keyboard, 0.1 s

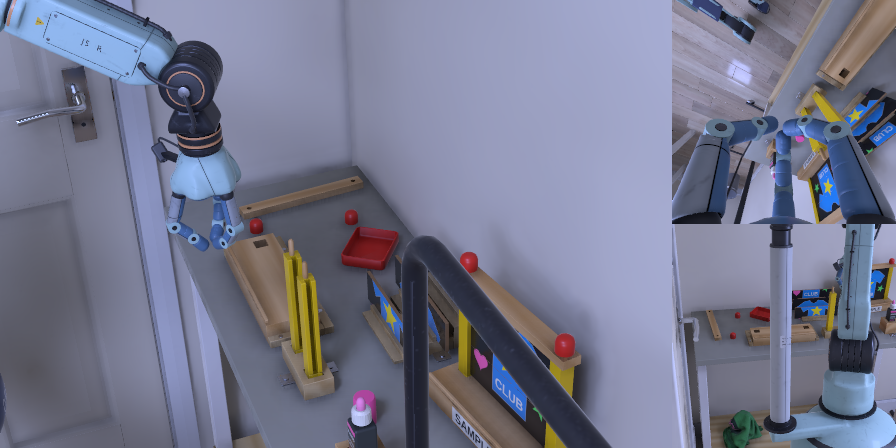R -213 837 1313, 1 100 0, 94 -1 33, 5, tips 0 -16 141, 7 3 139, -7 3 139. Base. Camera 1100, -3 53 85, 100 5 0

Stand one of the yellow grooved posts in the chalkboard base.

> z32 B 24 3 -0.1
